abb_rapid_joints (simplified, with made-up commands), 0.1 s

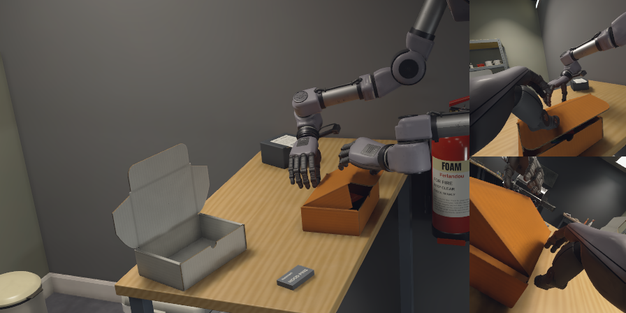R joints 17 -8 61 52 -83 -88, 432 -12 917, -13 38 -92, 11 92 37, 61, tips 15 9 125, 24 85 125, 5 85 125, -14 85 122, -36 85 109. L joints -35 8 120 82 -42 -54, 288 103 1018, 24 -66 -71, -81 27 -53, 49, tips 15 -15 124, 23 -79 126, 5 -79 125, -14 -79 122, -35 -80 109. Torso joints 689. Base. Camera 173 1775 1665, 24 -91 -34, -97 -22 -11
T_ROB_R: MoveAbsJ [17.5,-7.9,61.4,52.3,-83.1,-87.8], v10, fine, tool0;
T_ROB_R: g_MoveTo 61.1;
T_ROB_R: Set_thumb [14.8,8.9,124.5];
T_ROB_R: Set_index [24.0,85.2,125.3];
T_ROB_R: Set_middle [5.0,84.6,125.3];
T_ROB_R: Set_ring [-14.2,84.9,121.7];
T_ROB_R: Set_little [-36.0,85.0,109.4];
T_ROB_L: MoveAbsJ [-35.4,8.3,119.6,81.8,-41.8,-53.8], v10, fine, tool0;
T_ROB_L: g_MoveTo 48.9;
T_ROB_L: Set_thumb [14.6,-15.4,124.4];
T_ROB_L: Set_index [23.4,-79.5,125.5];
T_ROB_L: Set_middle [5.0,-79.2,125.1];
T_ROB_L: Set_ring [-13.7,-79.3,122.0];
T_ROB_L: Set_little [-35.0,-80.2,109.0];
Set_torso [689.4];
Set_base [0.0,0.0,0.0];

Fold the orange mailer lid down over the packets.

T_ROB_R: MoveAbsJ [17.4,-7.9,61.5,52.3,-83.0,-87.9], v10, fine, tool0;
T_ROB_R: g_MoveTo 60.9;
T_ROB_R: Set_thumb [15.0,9.1,124.5];
T_ROB_R: Set_index [23.9,85.5,126.0];
T_ROB_R: Set_middle [5.0,84.8,125.3];
T_ROB_R: Set_ring [-14.5,85.0,121.7];
T_ROB_R: Set_little [-36.2,84.9,109.4];
T_ROB_L: MoveAbsJ [-35.8,8.0,122.1,79.3,-42.2,-50.8], v100, fine, tool0;
T_ROB_L: g_MoveTo 49.3;
T_ROB_L: Set_thumb [14.3,-15.0,124.4];
T_ROB_L: Set_index [23.3,-79.6,125.3];
T_ROB_L: Set_middle [5.0,-79.3,124.7];
T_ROB_L: Set_ring [-13.7,-79.1,122.0];
T_ROB_L: Set_little [-35.3,-80.4,109.0];
